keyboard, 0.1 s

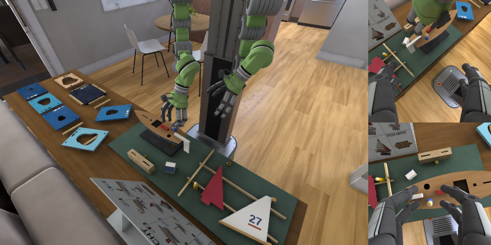R -61 544 558, -30 91 -28, -66 1 75, 44, tips 18 -30 146, 18 30 147, -18 29 146, -18 -29 147. L 134 468 603, -55 83 -3, -12 -4 99, 126, tips 18 74 147, 18 -74 147, -18 -74 147, -18 74 147. Base. Camera 1452, 0 70 72, 100 1 0

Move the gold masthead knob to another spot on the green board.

R> a11 f5 s8 i1 q1 l1 x2
